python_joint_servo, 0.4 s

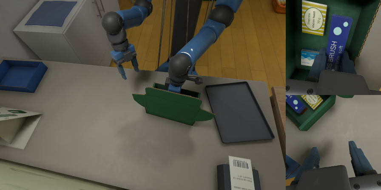R joints 5 3 116 15 -103 -54, 492 -196 171, 27 23 -93, 79 -60 9, 60. L joints -24 20 78 0 -98 -69, 513 18 73, 0 0 -100, -100 6 0, 30. Torso joints 757. Base. Camera 877 21 719, -45 -20 -87, -26 96 -9
right.servo_j([0.090, 0.052, 2.016, 0.262, -1.796, -0.935])
right.gripper.move(0.060)
left.servo_j([-0.427, 0.341, 1.361, 0.002, -1.703, -1.205])
left.gripper.move(0.030)
torso.move(0.757)
base.move(0.000, 0.000, 0.000)

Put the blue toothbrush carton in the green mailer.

left.servo_j([-0.428, 0.342, 1.287, 0.002, -1.630, -1.206])
left.gripper.move(0.045)
